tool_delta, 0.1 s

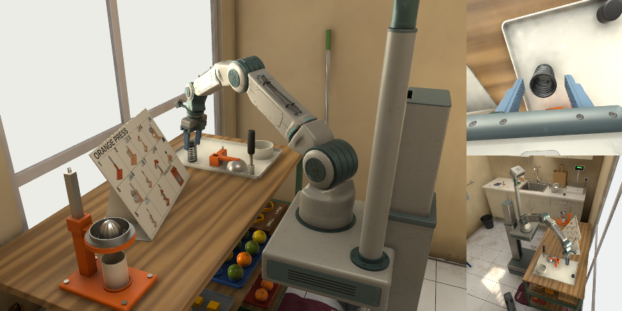R -173 626 1548, -13 99 7, 53 1 85, 62. Base. Camera 702, -1 40 92, 100 1 0

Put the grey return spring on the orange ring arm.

R499500502500500500500 B500500500
